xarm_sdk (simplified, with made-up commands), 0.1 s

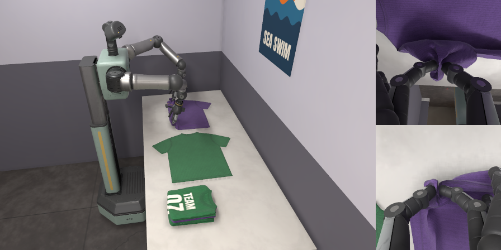R 419 -3 842, -31 0 -95, 0 100 0, 2, tips 0 -12 143, 23 78 145, 0 8 144, -23 77 145. L 449 283 892, -32 0 -95, 0 -100 0, 2, tips 0 12 144, 23 -88 140, 0 -8 145, -23 -91 139. Base. Camera 278 -1762 1939, 12 83 -54, 99 -15 -1
right.set_servo_cartesian([418.8, -2.8, 842.5, 179.8, -18.0, 179.8])
right.set_gripper_position(12)
right.move_thumb(0.0, -11.8, 143.2)
right.move_index(23.0, 77.9, 145.1)
right.move_middle(0.0, 7.6, 144.3)
right.move_ring(-23.0, 77.3, 145.4)
left.set_servo_cartesian([449.2, 283.0, 891.8, -179.9, 18.9, 0.2])
left.set_gripper_position(16)
left.move_thumb(0.0, 11.8, 144.2)
left.move_index(23.0, -87.9, 139.8)
left.move_middle(0.0, -8.3, 144.9)
left.move_ring(-23.0, -91.0, 138.7)
base.move(0.0, 0.0, 0.0)

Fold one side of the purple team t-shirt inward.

right.set_servo_cartesian([426.7, -3.0, 842.7, 179.4, -19.5, 180.0])
right.set_gripper_position(4)
right.move_thumb(0.0, -7.2, 141.9)
right.move_index(23.0, 78.3, 144.8)
right.move_middle(0.0, -0.1, 141.2)
right.move_ring(-23.0, 77.7, 145.3)
left.set_servo_cartesian([464.9, 283.4, 884.8, -180.2, 20.1, 0.1])
left.set_gripper_position(0)
left.move_thumb(0.0, 9.8, 143.4)
left.move_index(23.0, -87.0, 140.1)
left.move_middle(0.0, -6.3, 144.4)
left.move_ring(-23.0, -93.6, 136.6)
